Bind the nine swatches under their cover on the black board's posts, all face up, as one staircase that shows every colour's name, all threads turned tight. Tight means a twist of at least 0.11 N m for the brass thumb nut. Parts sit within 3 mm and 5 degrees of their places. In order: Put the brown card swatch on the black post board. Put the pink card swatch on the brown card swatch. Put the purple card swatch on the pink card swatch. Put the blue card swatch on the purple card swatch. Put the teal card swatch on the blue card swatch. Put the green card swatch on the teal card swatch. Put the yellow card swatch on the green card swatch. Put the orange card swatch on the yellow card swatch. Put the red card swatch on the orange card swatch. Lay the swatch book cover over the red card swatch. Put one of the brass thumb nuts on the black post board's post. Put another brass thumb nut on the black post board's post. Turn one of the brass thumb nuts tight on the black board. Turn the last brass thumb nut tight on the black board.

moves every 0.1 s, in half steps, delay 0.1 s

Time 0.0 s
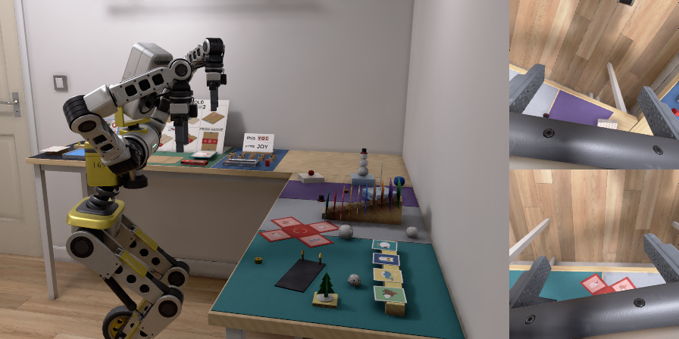C513 R449561587500600500498500600110e385535573 L465545686500600500498500600110e428514743

hold
L502500510500506500500
L506500526500514500460e516510528
L514500555498526501460e522516554
L522500586498536501460
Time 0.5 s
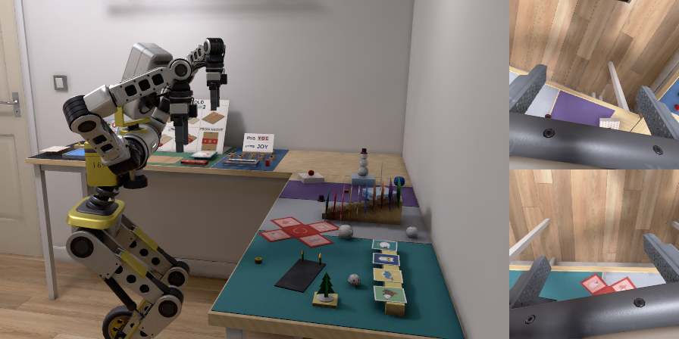C513 R449561587500600500498500600110e385535573 L466545690500600500505500600090e430515746

L528500605498538501460
L528500612500536500460
L528500612500536500477e499524576
L527500610498536501500e496524569
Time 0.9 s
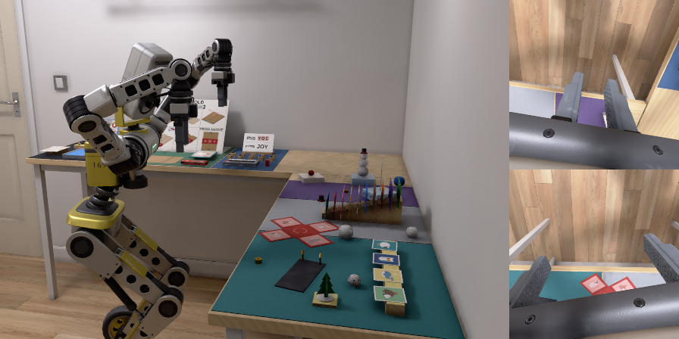C513 R449561587500600500498500600110e385535573 L472545712500600499532501595015e433520763

L527500610498536501500e490520560
L527502610500534500500e479512550
L527508608500534500500e474508543
L526518606500534500500e480512541
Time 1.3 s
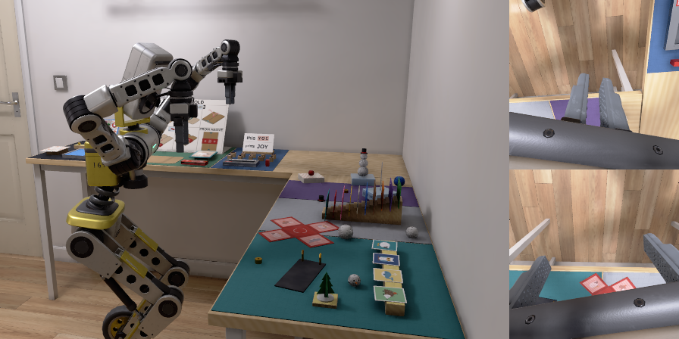C513 R449561587500600500498500600110e385536573 L479546739499600497558503582014e429525778

L527532603501534502500e488522546
L526544600501534502500e496534549
L524554596500532500500e497542551
L524564592500532500500e496546549
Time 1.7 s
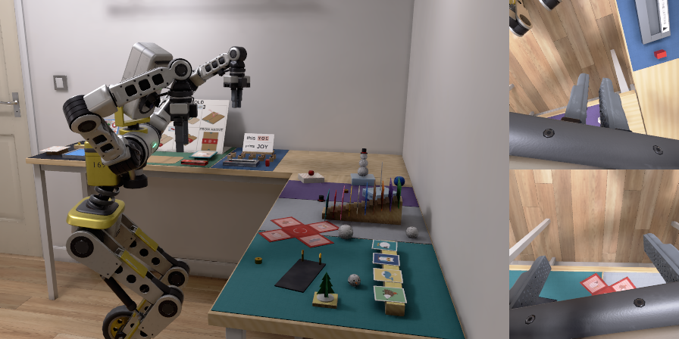C513 R449561587500600500498500600110e385535573 L484555760497600497576504565014e427532789

L521572578500532500500e497544545
L515580559500530500500e495544541
L508584536500520500500e494542537
L502584516e493536531
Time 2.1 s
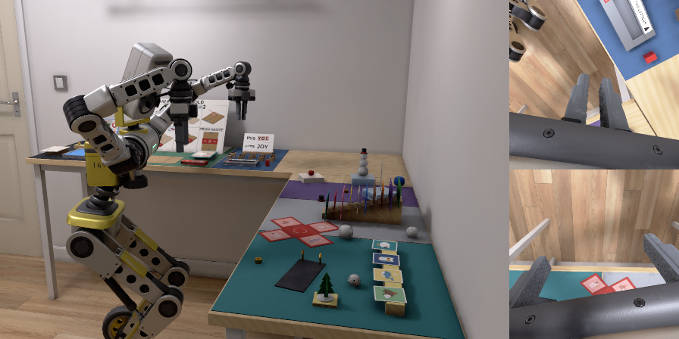C513 R449561587500600500498500600110e385535573 L488569773496600497587504549014e427539796

L502572504500502500500
L499554498
L499534498
L500514500
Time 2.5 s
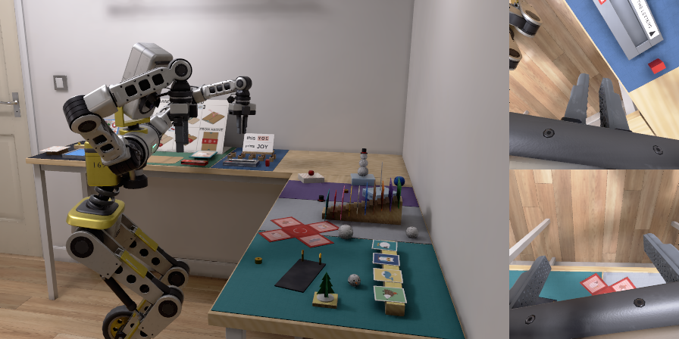C513 R449561587500600500498500600110e385535573 L488584774496600498588505548014e425546802

L500504500
hold
L500500500
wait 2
R500496500 L500496500
